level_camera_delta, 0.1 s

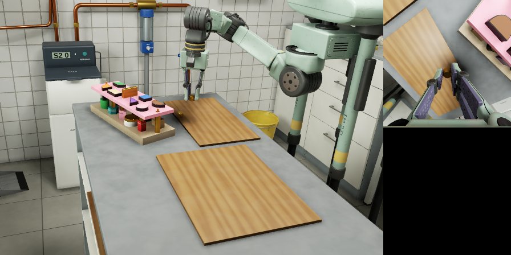R 24 434 1228, -1 100 0, -98 -1 19, 18. Base. Camera 545, 2 41 91, 100 -5 0

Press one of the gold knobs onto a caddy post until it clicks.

R473470469500500499482
